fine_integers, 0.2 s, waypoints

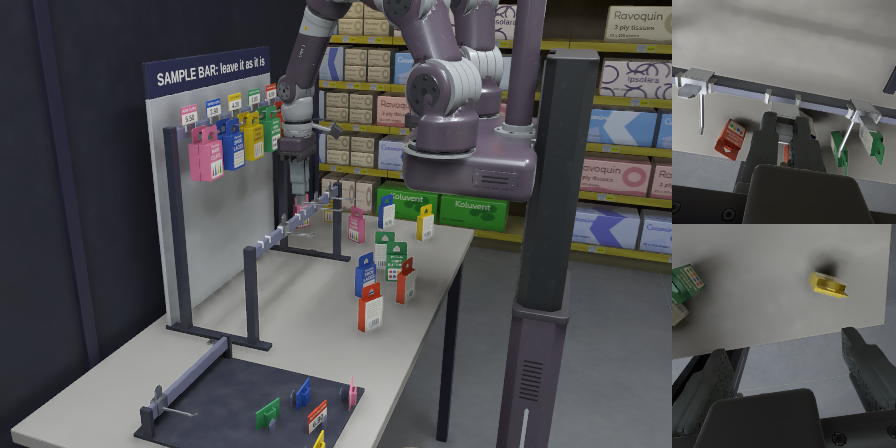R 217 -378 1079, 0 0 -100, -1 -100 0, 94. L 403 32 1077, -4 0 -100, 1 -100 0, 14. Base. Camera -136 1253 1480, 32 -88 -35, -94 -35 1
21693,-37795,107852,-31414,117,-6,9400,40282,3215,107735,31373,116,-551,1433,0,0,0

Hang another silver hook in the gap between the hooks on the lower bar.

21632,-37739,107884,-31424,-1,9,9400,40263,3173,105766,31374,115,-556,39,-14,-8,4
